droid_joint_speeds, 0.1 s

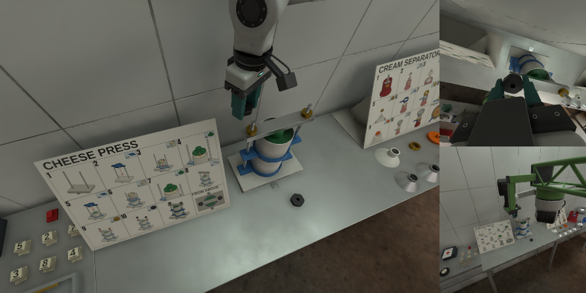R joints 48 101 -106 95 -80 73 -163, 814 -14 309, 1 -1 -100, 44 -90 1, 41. Torso joints 609. Base. Camera 508 169 668, 52 -20 -83, -36 -93 0

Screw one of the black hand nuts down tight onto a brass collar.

[0.11, 0.01, 0.00, 0.13, -0.03, -0.03, -0.06, 0.67, 0.000, 0.000, 0.000, 0.00]
